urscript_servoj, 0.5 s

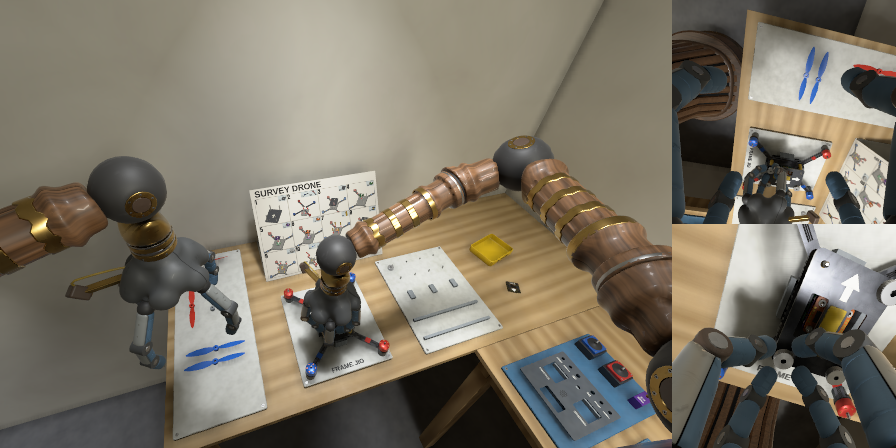R joints 23 90 -114 116 78 -69 -152, 515 1 86, 0 0 -100, -39 -92 0, 29, tips 0 -25 179, 25 0 179, 0 24 179, -25 0 179. L joints 70 93 -83 134 97 -93 -58, 495 293 320, 0 0 -100, 54 84 0, 150, tips 0 85 179, 85 0 179, 0 -85 179, -85 0 179. Torso joints 430. Base. Camera 116 170 852, 68 -28 -68, -33 -94 6
servoj([0.4100, 1.5633, -1.9935, 2.0324, 1.3636, -1.1970, -2.6484]) # right
rq_move(217) # right
set_thumb([0.000, -0.025, 0.179]) # right
set_index([0.025, 0.000, 0.179]) # right
set_middle([0.000, 0.024, 0.179]) # right
set_ring([-0.025, 0.000, 0.179]) # right
servoj([1.2132, 1.6289, -1.4496, 2.3326, 1.6925, -1.6210, -1.0168]) # left
rq_move(60) # left
set_thumb([0.000, 0.085, 0.179]) # left
set_index([0.085, 0.000, 0.179]) # left
set_middle([0.000, -0.085, 0.179]) # left
set_ring([-0.085, 0.000, 0.179]) # left
set_torso([0.430])
set_base([0.000, 0.000, 0.0000])

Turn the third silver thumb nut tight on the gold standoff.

servoj([0.4105, 1.5624, -1.9945, 2.0328, 1.3594, -1.1959, -2.6461]) # right
rq_move(229) # right
set_thumb([0.000, -0.019, 0.179]) # right
set_index([0.020, 0.000, 0.179]) # right
set_middle([0.000, 0.020, 0.178]) # right
set_ring([-0.018, 0.000, 0.179]) # right
rq_move(59) # left
